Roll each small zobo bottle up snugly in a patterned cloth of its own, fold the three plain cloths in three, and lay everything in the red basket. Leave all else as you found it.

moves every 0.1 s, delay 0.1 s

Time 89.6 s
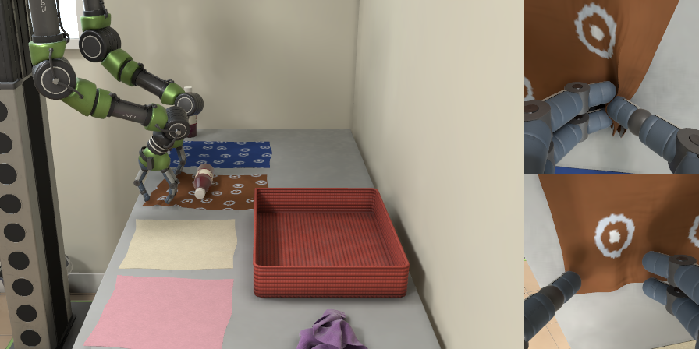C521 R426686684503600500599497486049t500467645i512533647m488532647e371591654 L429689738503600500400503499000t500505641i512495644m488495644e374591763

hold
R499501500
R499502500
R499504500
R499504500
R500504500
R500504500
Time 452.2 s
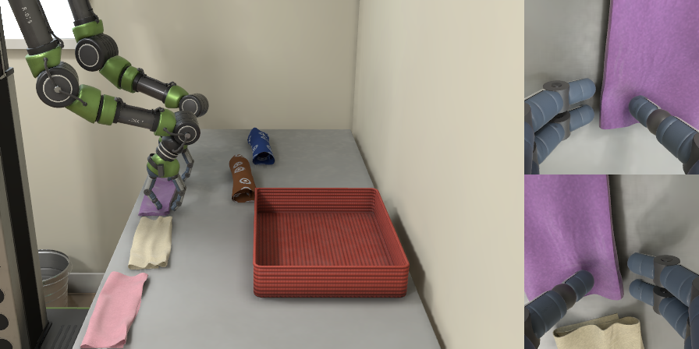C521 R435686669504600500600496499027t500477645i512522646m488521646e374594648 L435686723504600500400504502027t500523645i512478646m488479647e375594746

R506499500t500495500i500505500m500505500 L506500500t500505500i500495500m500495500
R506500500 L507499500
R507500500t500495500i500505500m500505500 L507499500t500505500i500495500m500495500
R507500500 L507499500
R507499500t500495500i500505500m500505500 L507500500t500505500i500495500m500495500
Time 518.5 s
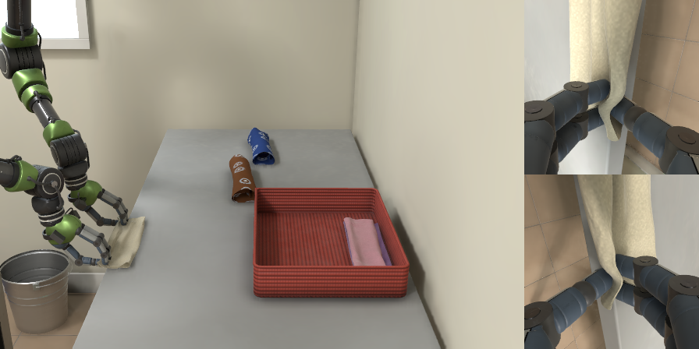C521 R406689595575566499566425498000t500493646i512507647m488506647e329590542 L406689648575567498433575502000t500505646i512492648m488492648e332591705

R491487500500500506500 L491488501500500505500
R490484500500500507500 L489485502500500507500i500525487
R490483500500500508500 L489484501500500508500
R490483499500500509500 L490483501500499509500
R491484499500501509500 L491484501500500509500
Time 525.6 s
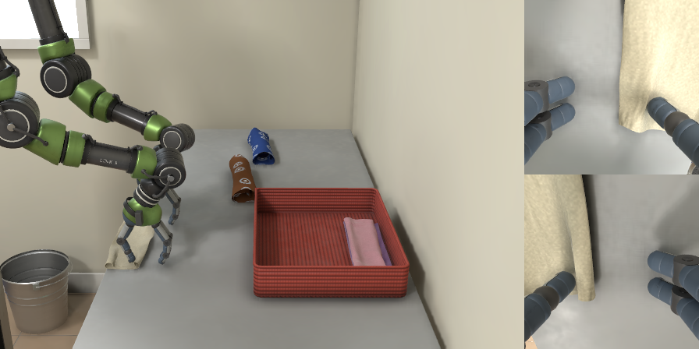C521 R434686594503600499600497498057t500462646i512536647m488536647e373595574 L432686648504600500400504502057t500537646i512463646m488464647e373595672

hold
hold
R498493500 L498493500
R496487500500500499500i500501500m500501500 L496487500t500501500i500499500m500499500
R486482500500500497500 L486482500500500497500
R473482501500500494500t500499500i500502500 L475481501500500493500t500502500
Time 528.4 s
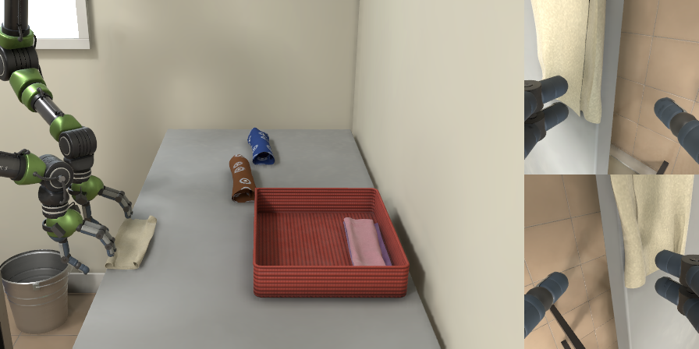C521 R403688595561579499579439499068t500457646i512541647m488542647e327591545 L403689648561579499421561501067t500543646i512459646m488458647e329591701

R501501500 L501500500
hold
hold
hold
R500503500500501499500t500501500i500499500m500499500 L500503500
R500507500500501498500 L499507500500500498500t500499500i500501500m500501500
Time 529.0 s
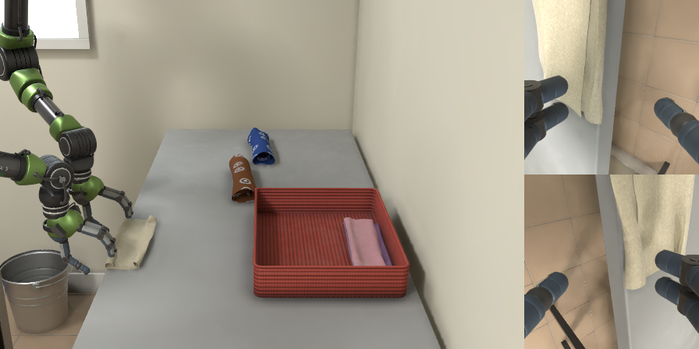C521 R403689595561579499579439499068t500457646i512541647m488542647e327591546 L403689648562579499421562501067t500543646i512459646m488458647e329591701

R500511500500500497500t500504500i500497500m500497500 L499511500500500497500
R500513501500500496500t500502500i500499500m500498500 L499512500500500496500
R501512501500500495500t500504500i500496500m500496500 L499512500500500495500t500496500i500503500m500503500
R501511501500500495500t500500499i500499500m500499500 L499511500499500495500t500497500i500503500m500503500
R501509500500500495500t500505499i500496499m500497499 L500510500499500495500t500493499i500506500m500506500
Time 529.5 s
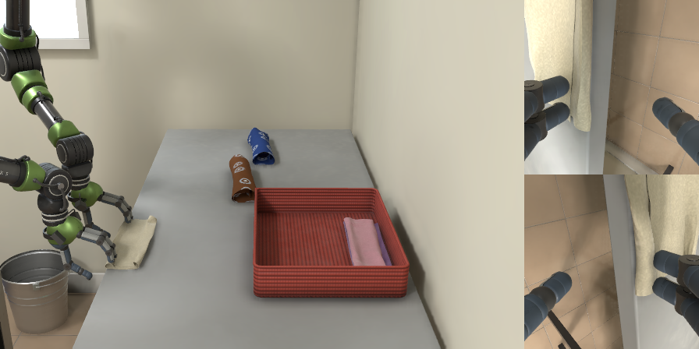C521 R404693595565576498576435499061t500460646i512539647m488539647e329591546 L403693648565576499424565501063t500540646i512460646m488460647e331592701

R502508500500500495500t500502500i500498500m500497500 L501508500500500495500t500497500i500503500m500503500
R502506499500500495500t500506500i500495500m500495500 L502506500500500495500t500495500i500504500m500504500
R502504500500500496500t500503500i500497500m500497500 L502504500500500496500t500490499i500508499m500508499
R501502500500500496500t500505500i500496500m500496500 L502502500500500496500t500497500i500502500m500502500
R500500500500500497500t500511498i500490499m500490499 L501501500500500497500t500492498i500508499m500509499
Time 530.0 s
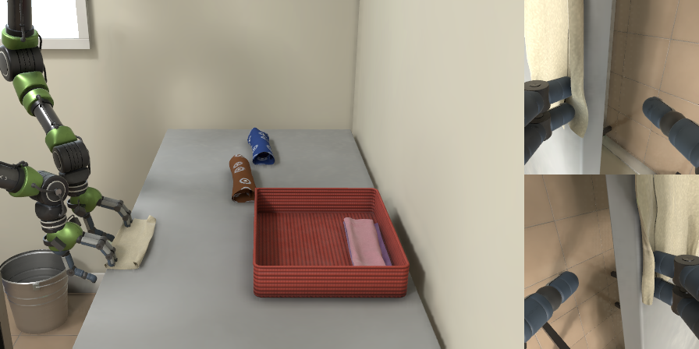C521 R405695595570571498571430499054t500465645i512536647m488536646e331592545 L404695648570571498429570501052t500533645i512464646m488464647e333592702

R499500499500500497500t500502500i500495500m500495500 L500500501500500497500t500499500i500501500m500501500
R499499499500499497500t500506499i500494499m500494499 L500499501500500498500t500493499i500506500m500506500
R498499499t500499501i500497500m500497500 L500499501500500498500t500502501i500503500m500503500
R498499499500500498500t500503500 L500498500500500498500t500500501i500504500m500505500
R498498500500500498500t500511497i500490498m500490498 L500498500500500498500t500501501i500504500m500505500
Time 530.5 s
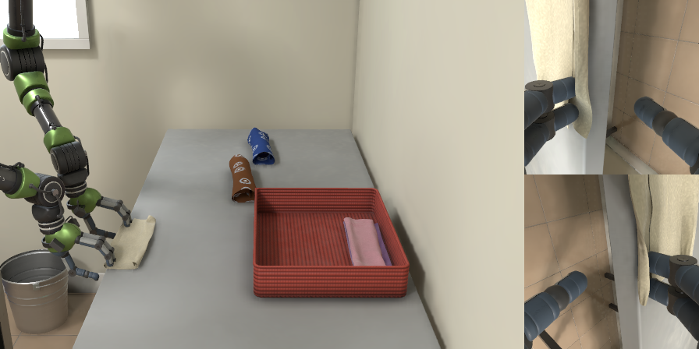C521 R405695595573568499568427499043t500472645i512532646m488532646e332591544 L405695648573568498432573501043t500527645i512468646m488467647e334592703

R499498500t500503500i500495500m500496500 L500498500t500497500i500504500m500505500
R500497500i500496500m500496500 L500497500t500497500i500504500m500505500
Rt500499502i500497501m500497501 L500497500t500496500i500504500m500505500
R501497500t500501501i500496500 L500497500t500496500i500504500m500505500
R501497500t500503500i500495500m500496500 L501497500t500496500i500504500m500505500
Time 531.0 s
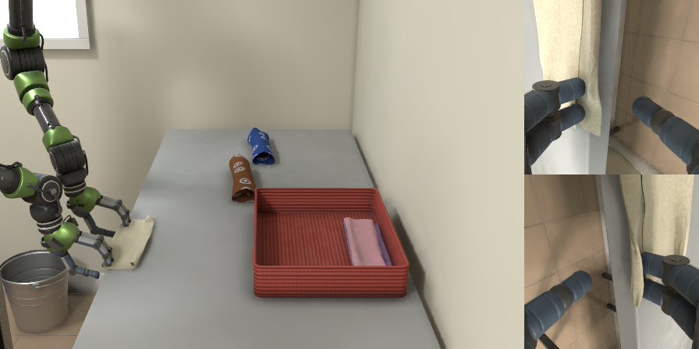C521 R405694595574567499567425499033t500476645i512527647m488527646e332591542 L405694648574567498433574501035t500524645i512473646m488473647e334591704

R501497500t500504500i500495500m500495500 L502497500t500496500i500504500m500505500
R502496500t500504500i500495500m500492500 L502497500t500496500i500508500m500505500
R502496500t500504500i500495500m500496500 L502496500t500496501i500504501m500505500
R502496500t500504500i500495500m500495500 L502496500t500496500i500504500m500505499
R502496500t500504500i500495500m500495500 L502496500t500496500i500505500m500506500
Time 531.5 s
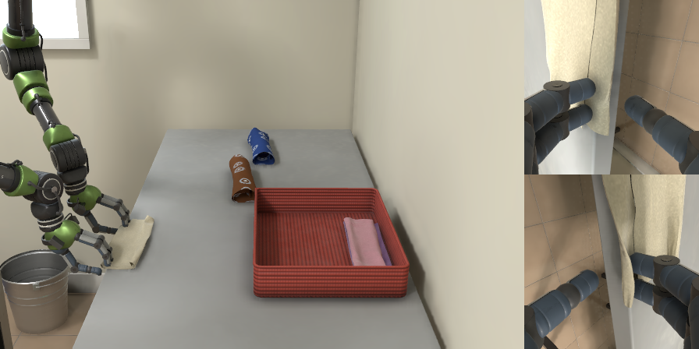C521 R405692595574567499567426499021t500482645i512520647m488521647e331591542 L405692648574567498433574501022t500518646i512479647m488479647e333591704

R502496500t500504500i500495500m500495500 L502496500t500495500i500505500m500505500
R502495500t500504500i500495500m500495500 L502495500t500495500i500505500m500504500
R502495500t500504500i500495500m500495500 L503495500t500495500i500505500m500505500
R503495500t500504500i500495500m500495500 L503495500t500495500i500505500m500505500
R503495500t500504500i500495500m500495500 L503495500t500495500i500505500m500505500
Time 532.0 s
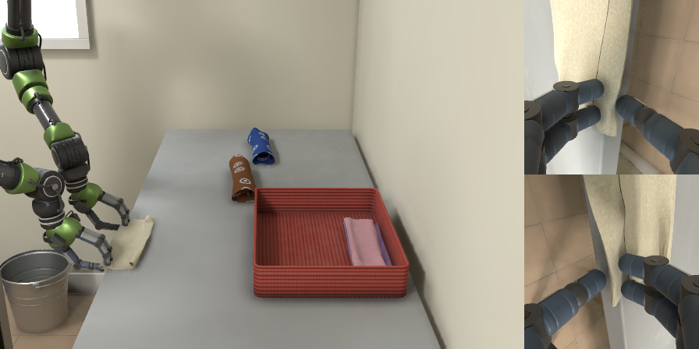C521 R406691595574567499567426499009t500488645i512513647m488514647e330591542 L406691648574567498433574501008t500511646i512486647m488486647e332591704

Rt500504500i500495500m500495500 Lt500495500i500505500m500505500
R501497500t500504500i500495500m500495500 L501497500t500495500i500506500m500505500
Rt500504500i500495500m500495500 L500498500t500494500i500506500m500506500
R500498500t500504500i500494500m500494500 L500498500t500494499i500507499m500506499
Rt500505500i500493499m500494499 Lt500498499i500508499m500507499
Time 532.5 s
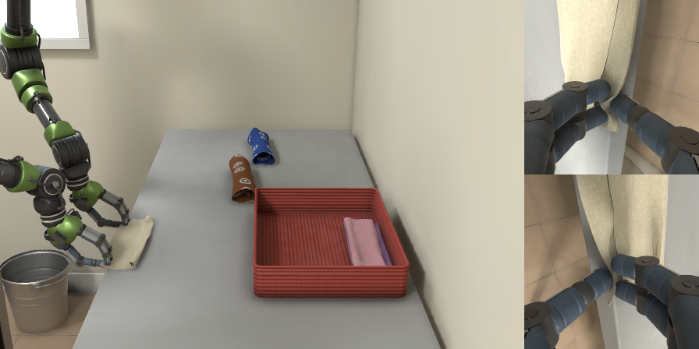C521 R407689595574567499567426499000t500492646i512508648m488508647e330591543 L407689648574567498433574501000t500507647i512491648m488491648e331591704

Rt500501499i500492499m500492499 Li500509499m500508499
Rt500510495i500491496m500491496
Rt500521488i500482491m500482491 Lt500490496i500508496m500506497
Rt500531481i500476486m500476486 Lt500478489i500515491m500514492
Rt500531481m500475486 Lt500470482i500522487m500521488
Ri500476486 Lt500470481i500525486m500522487
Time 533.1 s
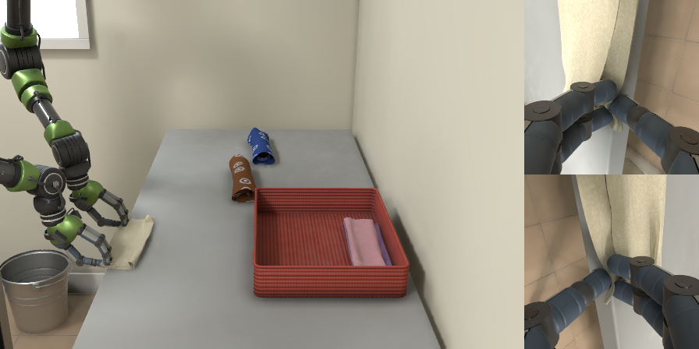C521 R407689595575567499567425499000t500491646i512505648m488506648e330591542 L407689648574567498433574501000t500506646i512495648m488495647e331591704

R499501499 Li500524486
hold
R499500499 L500498500
R499497499500500501500 L500496500500500501500
R500492499500500502500 L501491500500500502500
R502486499500500503500 L502486500500500503500
R504481500500500504500 L504481500500500504500
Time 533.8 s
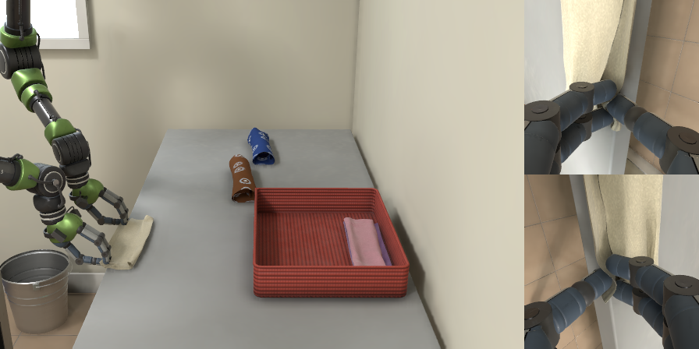C521 R407688595574567499567426499000t500492646i512504647m488506648e329590542 L407688648574568498432574501000t500505646i512495647m488496647e331591704

R506479499500500505500 L506479500500500505500
R509478500500500506500 L509478500500500506500
R511478499500500507500 L512478500500500506500
R513479500500500507500 L514479500500500507500
R515481499500500508500 L515480500501500507500
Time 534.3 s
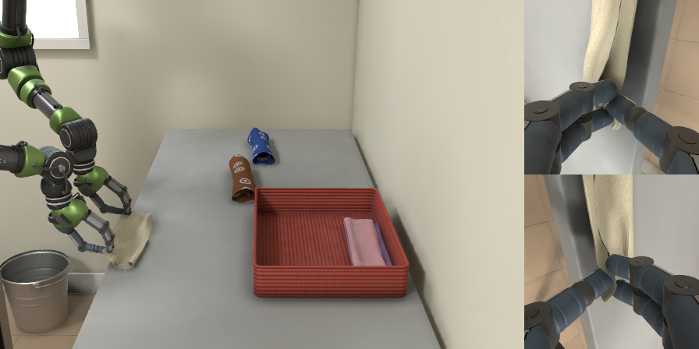C521 R409680595569572499572431499000t500492646i512504647m488506648e325590544 L409680648569572498428569501000t500505646i512495647m488496647e327590702

R516482500500501508500 L515482500501500508500
R516484499500501508500 L515484500501500508500
R515485499500500508500 L516485499500500508500
R516486499500500508500 L516486500500500508500
R515487499500500508500 L516486500500500508500
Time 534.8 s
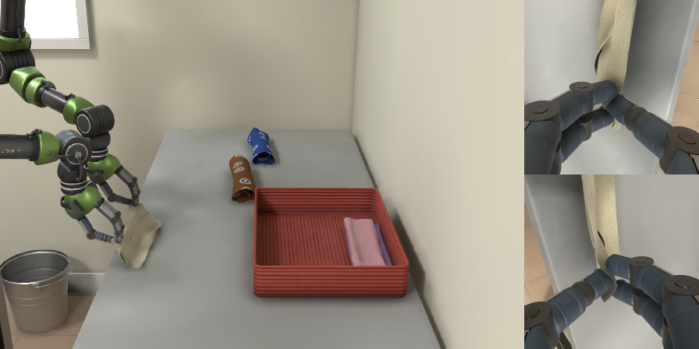C521 R416673595560580499580440498000t500492646i512504647m488506648e326592551 L416673648560580498420560502000t500505646i512495647m488496647e328592696

R516487500500500508500 L515487500500500508500
R516486500500500508500 L515487500501500508500
R516485500500500509500 L515486500501500509500
R515485499500500509500 L516485500501500508500
R515485499500500508500 L515485500500500508500
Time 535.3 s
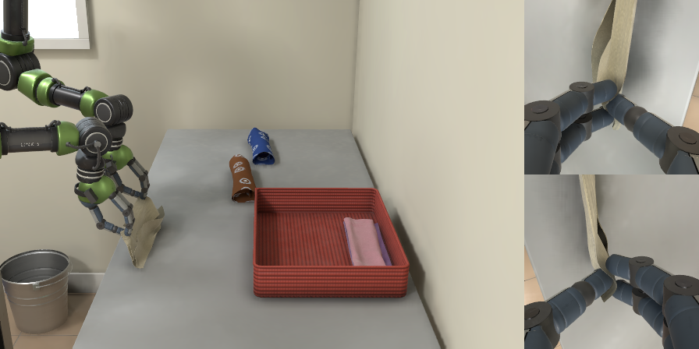C521 R422668595550587499587450498000t500492646i512504647m488506648e332594558 L422668648550587498414550502000t500505645i512495647m488496647e334594689

R514486499500500507500 L514486500500499507500
R510489500500500505500 L511488499500500506500
R507492500500500504500 L507492500
hold
hold
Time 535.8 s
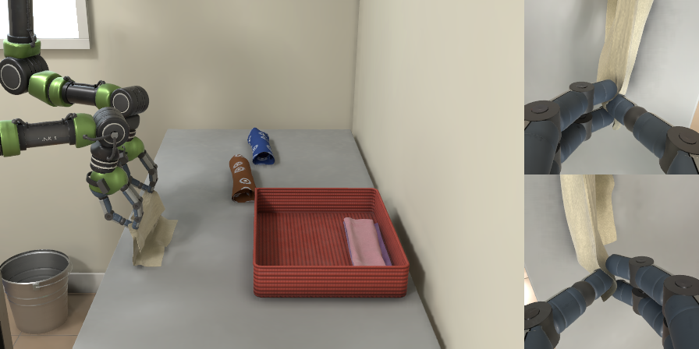C521 R426664595543590499590457498000t500492646i512504647m488506648e339596562 L427663648543590498410543502000t500505645i512495647m488496647e340596684

hold
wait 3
L499499500
L498499500
hold
hold
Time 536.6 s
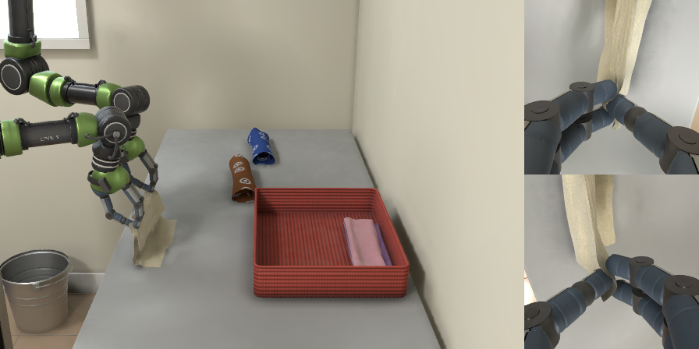C521 R427663595542591499591458498000t500492646i512504647m488506648e340596563 L427663648543590499410543502000t500505645i512495647m488496647e341596684

hold
hold
R497501500 L497501501
R494502500 L495502501
R491504500 L491504501
R487506500 L487505500500500501500
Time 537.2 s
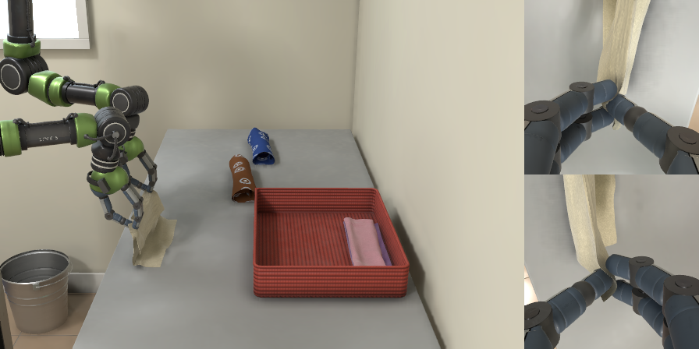C521 R426664595542591499591458498000t500492646i512504647m488506648e339596563 L426663648543590499410543502000t500505645i512495647m488496647e340596684

R485507500500500501500 L484507500
R483508500 L483508500
R483508500 L482508501500499501500
R482509500500500501500 L482508501
R482508500500500502500 L481508501500500502500
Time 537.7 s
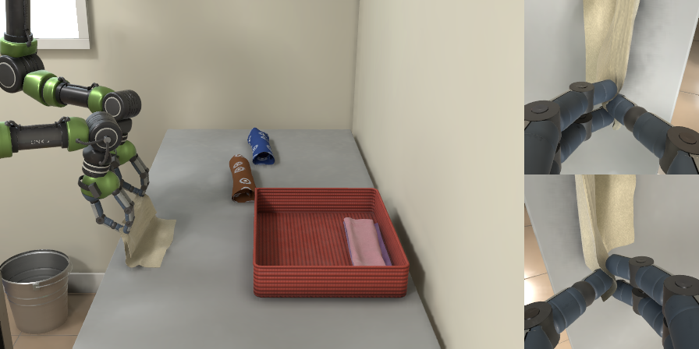C521 R420667595541591499591459498000t500492646i512504647m488506648e336595561 L420666648541591499409541501000t500505645i512495647m488496647e337595686

R482508500 L482509501500500502500
R482508500500500503500 L482509501500500503500
R482509500500500503500 L482509501500500503500
R483508500500500504500 L482508500500500504500
R484507500500500505500 L483507501500500505500
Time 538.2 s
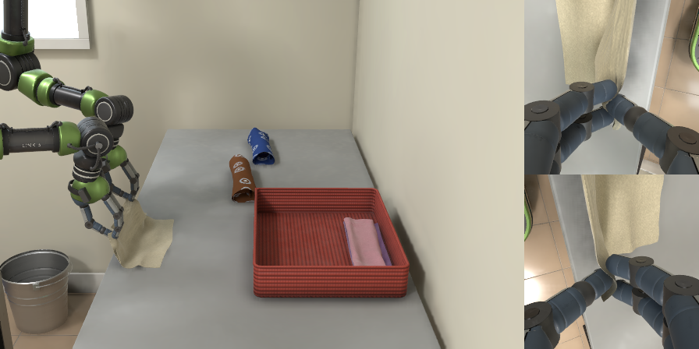C521 R413670595538592499592462498000t500492646i512504647m488506648e332594558 L413670648538592499408538501000t500505645i512495647m488496647e334595689

R486506500500500506500 L486506501501500506500
R489505500500500507500 L489505501500500507500
R492503500500500507500 L492503500500500507500
R495502500500500507500 L495502500500500507500
R499501500500500507500 L499501500500500507500
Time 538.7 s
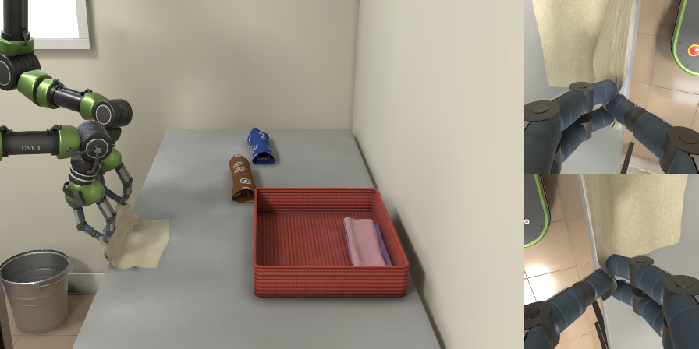C521 R408672595530595499595470498000t500492646i512504647m488506648e332594558 L408672648530595499405530501000t500505645i512495647m488496647e334594689

R502500500500500507500 L502500500500500507500
R506500500501500507500 L505500500500500506500
R507499500501500506500 L507499500501500506500
R508499500500500505500 L508500500501500505500
R507500499 L507500500
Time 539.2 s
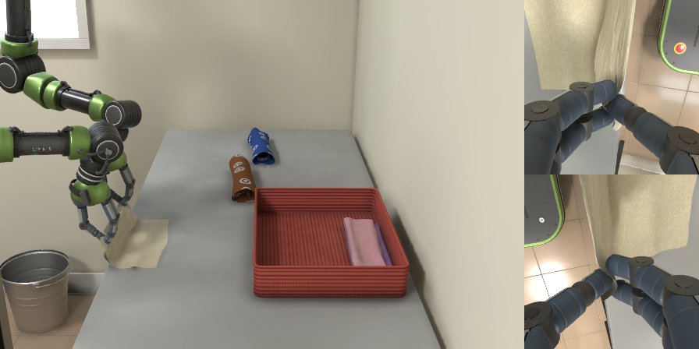C521 R410673595522598500598478498000t500492646i512504647m488506648e337596561 L409672648522598499402522502000t500504645i512495647m488496647e338596686

R505500500500500502500 L505500500500500502500
hold
hold
L499499500
R499499499
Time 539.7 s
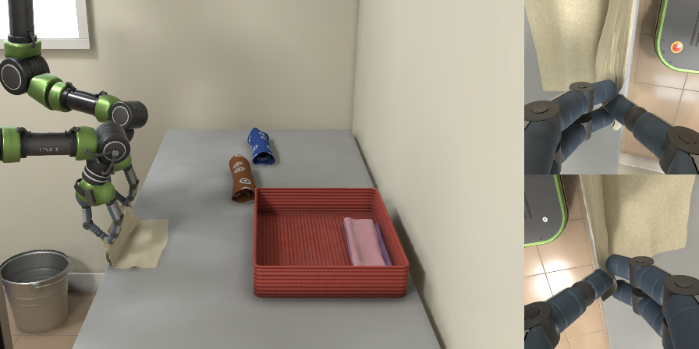C521 R411673595519598500598481498000t500492646i512504647m488506648e340596563 L411673648519598499402519502000t500504645i512495647m488496647e341596684

hold
R500499499 L500499500
R502498500 L502498500
R505497500 L506498500
R509497500 L510497500
R513497499 L513497500
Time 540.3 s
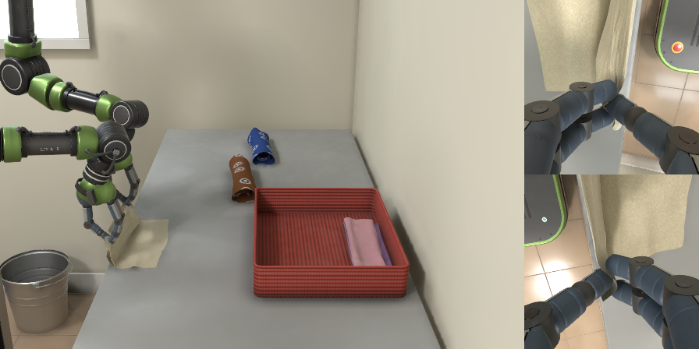C521 R412672595519598500598481498000t500492646i512504647m488506648e340596563 L412672648519598499402519502000t500504645i512495647m488496647e341596684

R516498499500500501500 L515498500500500501500
R517499499 L516499500
R517501500500500502500 L517501500500500502500
R517502500500500503500 L517501500500500503500
R517502499500500503500 L517503500500500503500
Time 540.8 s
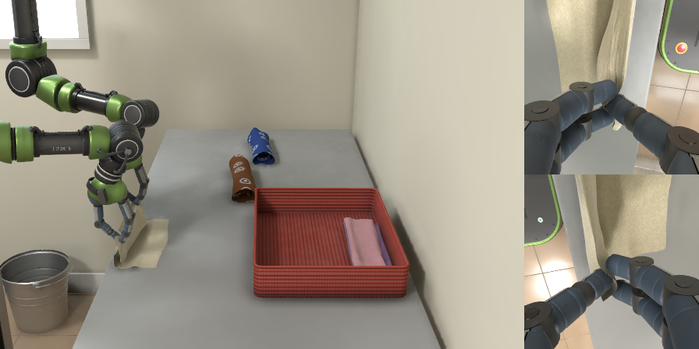C521 R419672595518598500598482498000t500492646i512504647m488506648e346597566 L418672648518598499402518502000t500504645i512495647m488496647e347597681

R517503499500500503500 L517503500501500503500
R517505499500500503500 L517505500501500503500
R516506500500500503500 L516506500500500503500
R515507500500500503500 L516507500500500503500
R515508500500500503500 L515508500500500503500
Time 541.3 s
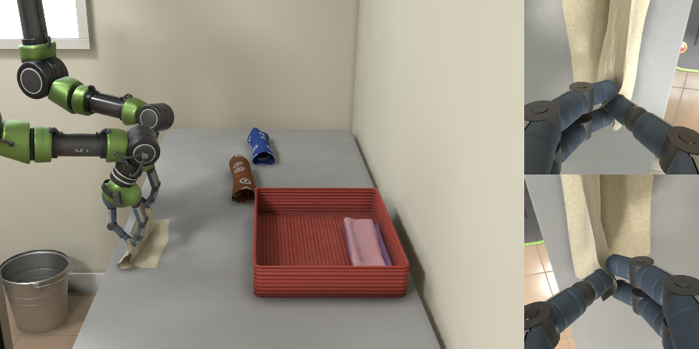C521 R426674595513599500599487498000t500492646i512504647m488506647e355597569 L425674648513599499401513502000t500504645i512495647m488496647e355597677

R514510499500500503500 L514510500500500503500
R513511499500500503500 L513511500500500503500
R512512499500500503500 L512512499500500503500
R511513499500500503500 L511513500500500503500
R510514500500500504500 L510514500500500504500
